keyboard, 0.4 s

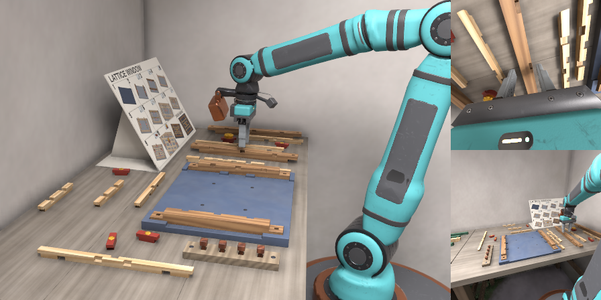R 73 413 1308, 0 100 0, -25 0 -97, 42. Camera 1264, 1 32 95, 100 -4 0

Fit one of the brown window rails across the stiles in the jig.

> f19 s1
